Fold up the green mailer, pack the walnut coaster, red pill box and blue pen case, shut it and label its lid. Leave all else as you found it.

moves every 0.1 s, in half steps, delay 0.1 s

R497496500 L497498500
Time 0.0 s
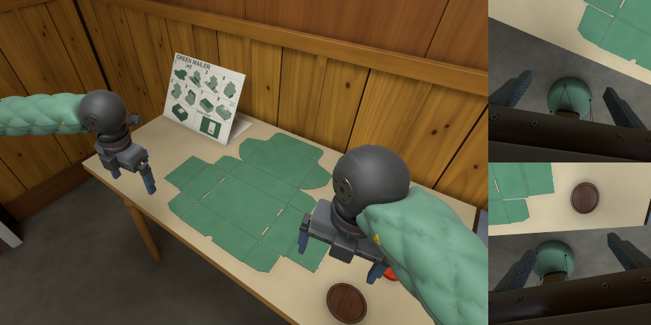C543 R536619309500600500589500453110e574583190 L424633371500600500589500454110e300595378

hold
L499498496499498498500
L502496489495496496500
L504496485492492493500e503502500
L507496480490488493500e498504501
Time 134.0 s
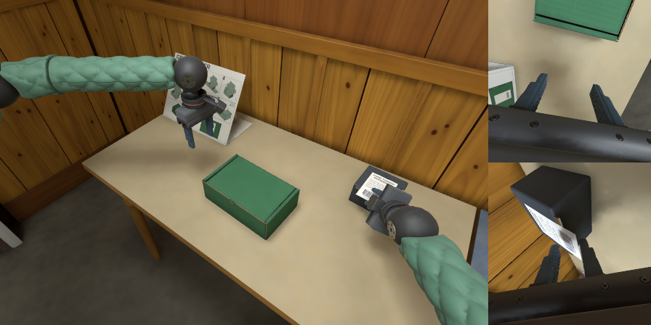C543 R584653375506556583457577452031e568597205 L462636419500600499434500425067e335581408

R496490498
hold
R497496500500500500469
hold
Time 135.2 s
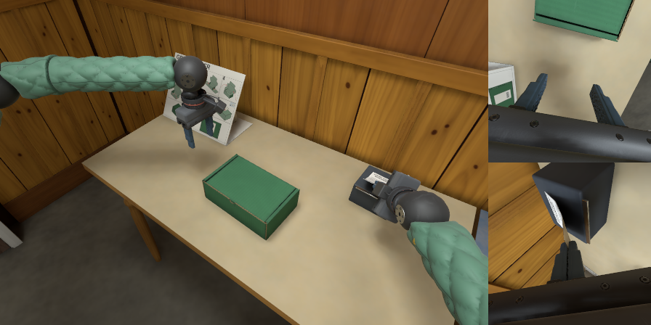C543 R586641377506556583457576452000e567594206 L462636419500600499434500425067e335581408

R502448503e497486520
R500448503
R498458501
R497478500
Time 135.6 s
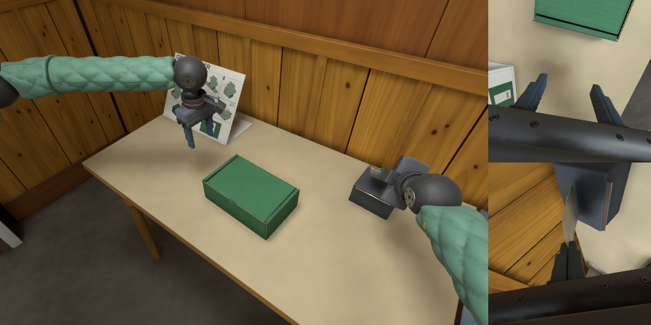C543 R586632378506556583457576452000e567591206 L462636419500600499434500425067e335581408

hold
hold
hold
hold
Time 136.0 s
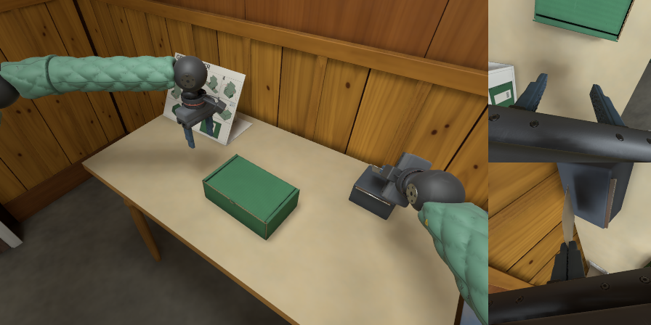C543 R586631378506556583457576452000e567590206 L462636419500600499434500425067e335581408

R496496498
hold
R498496497
hold
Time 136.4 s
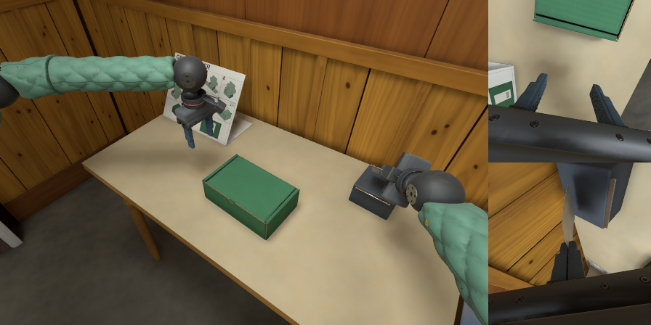C543 R586631378506556583457576452000e567590206 L462636419500600499434500425067e335581408

hold
hold
R464480499502500496500
R429466498504500495500
R402456496507500492500
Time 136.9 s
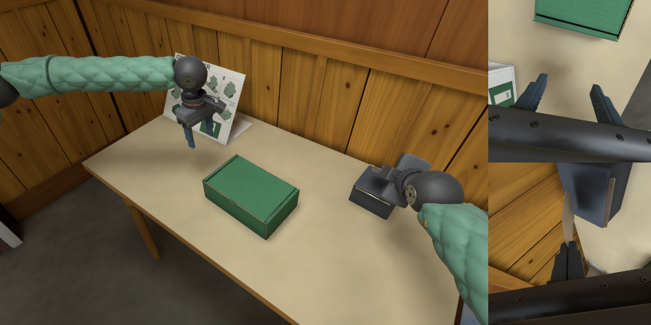C543 R584630378506555583458577452000e566589206 L462636419500600499434500425067e335581408

R386458495508500491500e492468503
R380460497511498492500e495476506
R386466498511498492500e498492514
R386470498511500492500e502504519
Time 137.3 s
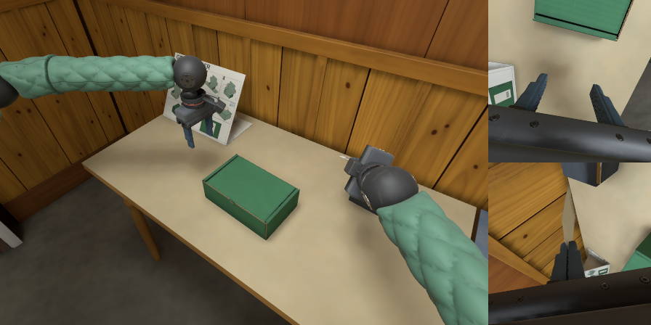C543 R559620377509548587464583458000e565582203 L461636419500600499434500425067e335580408

R382472499508500491500e502506529
R380476500506500495500e502506536
R383486500503500498500e501502544
R385500503e499500556
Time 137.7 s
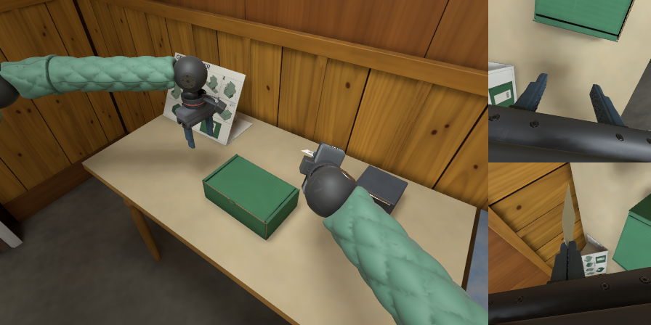C543 R534616377512543590467587463000e565583208 L462636419500600499434500425067e335581408

R385514506500498500500e498504564
R392536509498498501500e498514571
R397552512e498524581
R416564515e500534577
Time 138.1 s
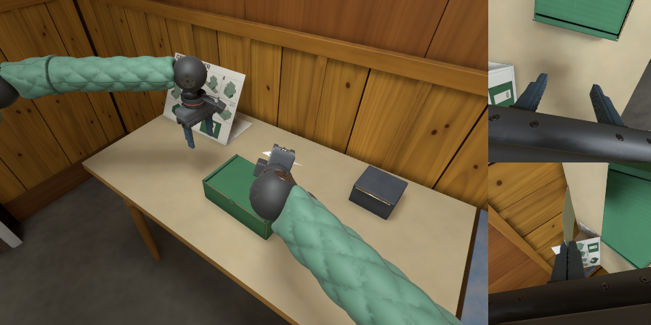C543 R513619378512543590468587463000e564583217 L462636419500600499434500425067e335581408

R441568514e500542567 L504498495500500500460
R468558507e502540543 L530504480502500499460
R487540500 L559508466502500499460
R496530491 L575508456502500499477
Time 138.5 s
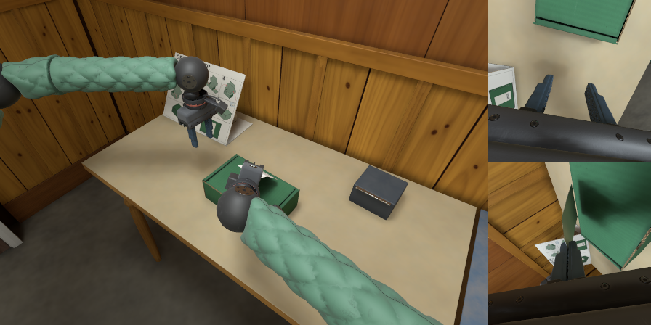C543 R499635381511543590468587462000e565592230 L466637417501600500434500425029e341581408

R492524486 L578508454e588502494
R488524484 L574510455e586502491
R486526485 L570510457502500499500e583508491
R488528487 L570512457e584512489
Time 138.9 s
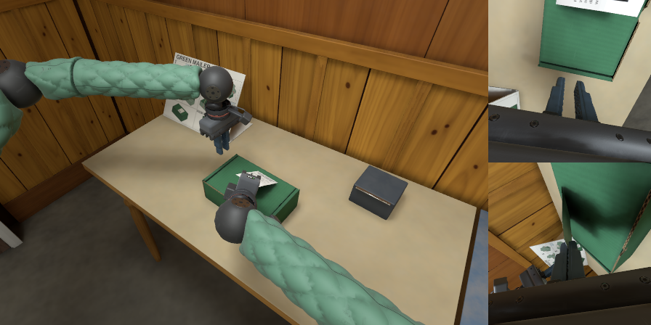C543 R498640379511543590468587462000e565595230 L481639409501600500434501425017e353580407

R490528490 L573514458e588514487
R491530492 L570520453502500499500e582518486
R492528493 L564526452e578518484
R494516495 L557530450e574524485
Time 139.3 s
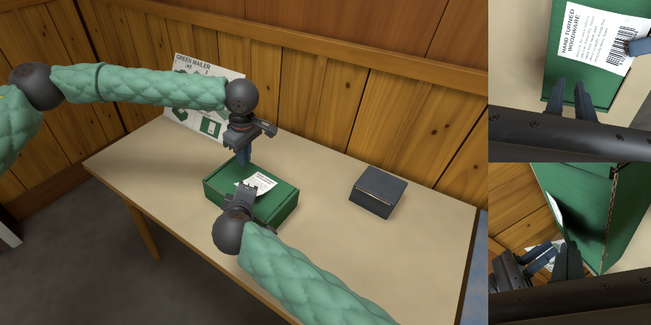C543 R496647377511543590468587462000e566600230 L497644399501600501434501425017e369580404

R496502498 L551530454500498497500e565526486
L528518471e543518490
L507504490502500499500
hold
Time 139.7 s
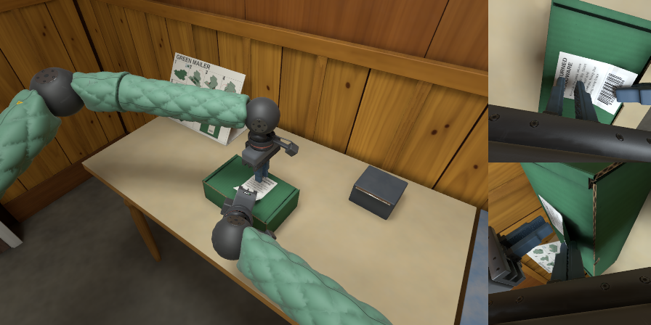C543 R496650376511543590468587462000e566601230 L508650390502600501435502424017e380583401

hold
hold
R497498500
L499496498
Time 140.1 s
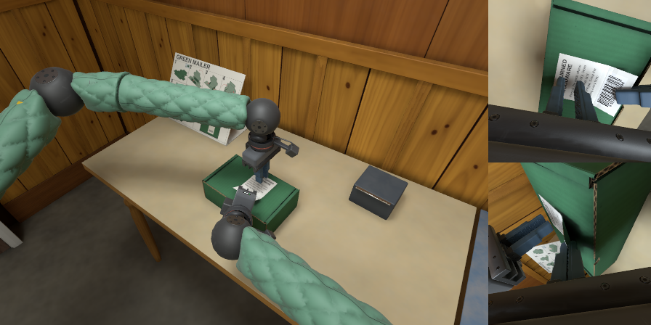C543 R496649376511543590468587462000e566601230 L508650390502600502435503424017e381582401

R498498501
hold
R497498500 L497496500
hold
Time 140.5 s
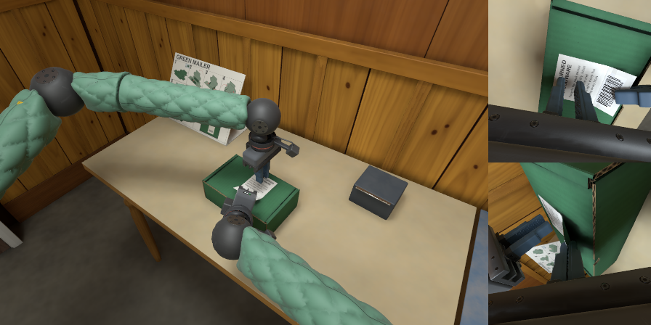C543 R496650376511543590468587462000e566601230 L508650390502600502435503424017e381582401

hold
L496506498
L496516498
L497522500
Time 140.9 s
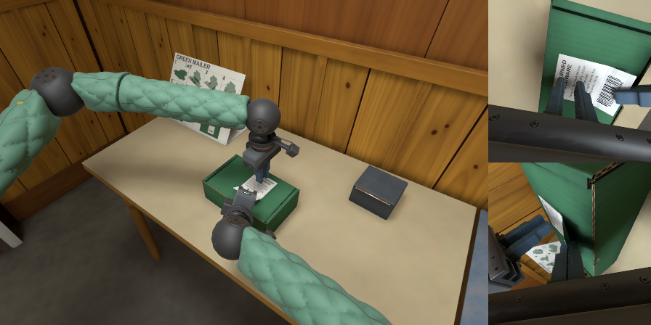C543 R496650376511543590468587462000e566602230 L508651390502600502435503424017e381583402

R497496500500500500512 L497520500
R497490500 L497512500
R497486500500500500511
R496488498
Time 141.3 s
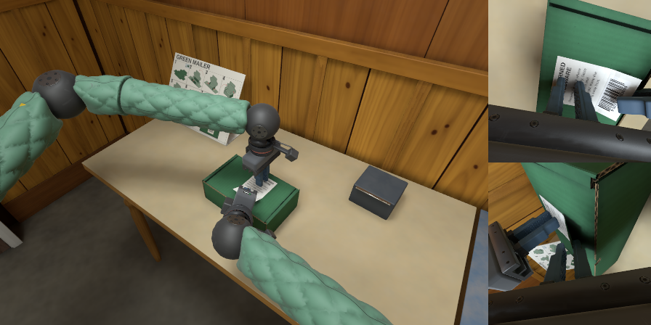C543 R496649376511543590467587463016e566601230 L508653390502600502435503424017e381585402

R496492495
R494494485
R490490470e502496483
R490488463
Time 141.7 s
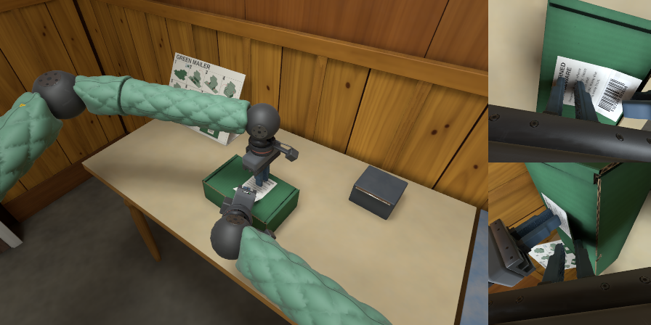C543 R495648375511543590467587462016e566601229 L508653390502600502435502424017e381585402

R494484459498500501540
R525468446487500510540
R558448431477500520540e499440391
R581442424472500523540e492436376
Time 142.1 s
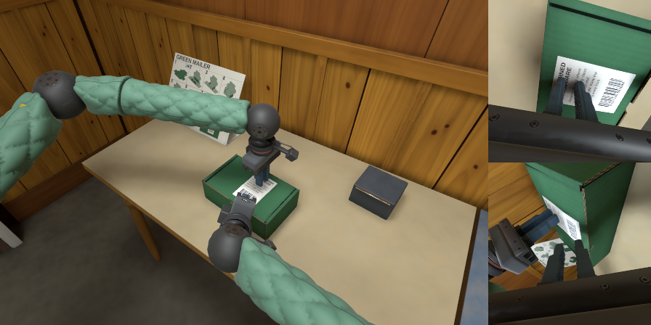C543 R498643363509549587463583457039e567593212 L508653390502600502435502424017e381585402

R586450425472500523520e488454381 L497508500
R589456429471500524500e488474394 L495498496
R593458431471500524500e489494406 L490486493
R596456428471500524500e491508417 L481482482
